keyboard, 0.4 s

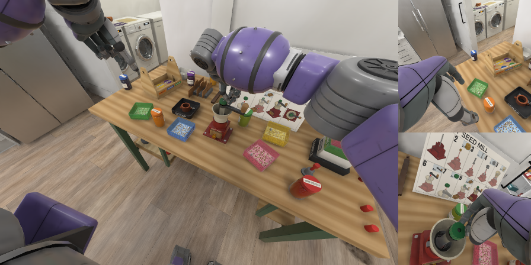R 108 312 432, 1 100 0, 87 -1 49, 0, tips 6 48 118, 22 57 125, 4 54 124, -10 43 55. L -198 145 371, 21 94 27, 77 1 -64, 44, tips 15 -6 124, 15 -87 125, 6 -43 74, -10 -40 66. Base. Head 18 49. Camera 501, 0 76 65, 100 0 0

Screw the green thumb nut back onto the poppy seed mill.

R> a2 r1 w1 thumb 0 -8 4 index 2 6 3 middle 0 6 3 ring 0 1 2
